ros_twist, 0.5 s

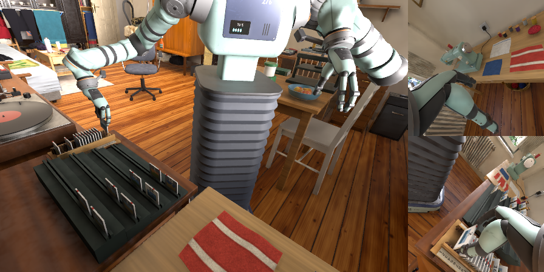R 107 -511 853, -11 -12 -99, 73 66 -16, 31, tips 13 10 105, 13 68 105, 5 38 53. L 388 113 1060, 0 0 -100, -100 0 0, 81, tips 13 10 103, 18 -89 104, 3 -90 105. Base. Camera 807 -256 1217, -84 15 -52, 13 99 7

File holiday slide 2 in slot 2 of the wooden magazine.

right_twist: {linear: {x: 0.004, y: 0.003, z: -0.026}, angular: {x: -0.01, y: 0.00, z: 0.01}}
right_gripper: {position: 0.016}
right_thumb: {thumb_x: 0.000, thumb_y: 0.000, thumb_z: 0.000}
right_index: {index_x: 0.000, index_y: 0.000, index_z: 0.000}
right_middle: {middle_x: 0.000, middle_y: 0.000, middle_z: 0.000}
left_twist: {linear: {x: 0.000, y: 0.000, z: 0.000}, angular: {x: 0.00, y: 0.00, z: 0.00}}
left_gripper: {position: 0.081}
left_thumb: {thumb_x: 0.000, thumb_y: 0.000, thumb_z: 0.000}
left_index: {index_x: 0.000, index_y: 0.000, index_z: 0.000}
left_middle: {middle_x: 0.000, middle_y: 0.000, middle_z: 0.000}
cmd_vel: {linear: {x: 0.000, y: 0.000}, angular: {z: 0.000}}
